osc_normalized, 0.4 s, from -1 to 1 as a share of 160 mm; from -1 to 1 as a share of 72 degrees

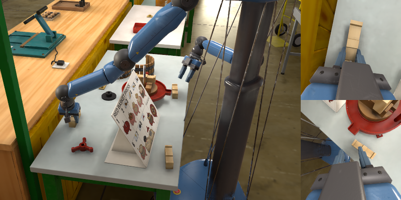R 306 -41 885, -6 54 -84, 99 11 1, 46. L 412 606 790, 29 -24 -93, -64 -77 0, 32. Base. Camera -896 1124 1761, 67 -52 -53, -60 -80 3

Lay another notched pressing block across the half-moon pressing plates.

[0.000, 0.000, 0.000, 0.000, 0.000, 0.000, 0.03, 0.000, -0.001, 0.023, 0.000, 0.000, 0.000, 1.00, 0.000, 0.000, 0.000]
